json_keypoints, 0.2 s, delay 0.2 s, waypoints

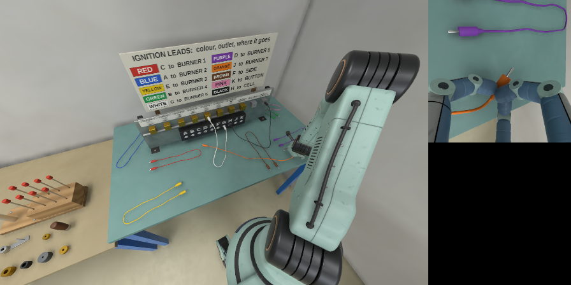R 305 -438 869, 30 -52 -80, -57 -77 29, 2, tips 0 -12 134, 2 1 127, -6 11 133. Base. Camera 40 181 1547, 57 -24 -78, -38 -92 0
{"arm": {"points": [269.9, -375.0, 965.3, 311.7, -429.5, 866.2, 299.3, -446.3, 872.7], "thumb": [0.0, -12.4, 134.4], "index": [1.9, 1.2, 126.8], "middle": [-5.8, 10.7, 133.1]}, "base": [0.0, 0.0, 0.000]}

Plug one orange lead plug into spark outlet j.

{"arm": {"points": [268.5, -379.5, 929.0, 307.8, -433.1, 828.6, 296.4, -448.5, 834.3], "thumb": [0.0, -3.4, 127.5], "index": [1.9, 1.1, 127.8], "middle": [-0.8, 0.2, 126.6]}, "base": [0.0, 0.4, 0.000]}
